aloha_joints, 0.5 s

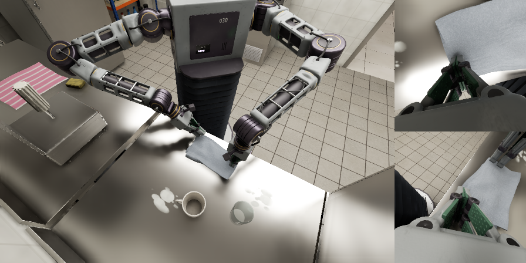R joints 40 80 -68 140 65 -33 -3, 406 -132 31, 34 62 -70, 88 -47 1, 0. L joints 93 16 -106 83 94 -75 18, 576 -22 21, 0 0 -100, -75 -66 0, 0. Torso joints 333. Camera 847 -264 705, -55 15 -82, 24 97 2
[1.616, 0.276, -1.848, 1.451, 1.643, -1.305, 0.314, 0.00, 0.696, 1.405, -1.179, 2.439, 1.139, -0.580, -0.052, 0.00, 0.333]

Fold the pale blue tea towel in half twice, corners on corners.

[1.614, 0.276, -1.850, 1.451, 1.641, -1.302, 0.315, 0.00, 0.719, 1.386, -1.160, 2.449, 1.153, -0.630, -0.037, 0.00, 0.333]
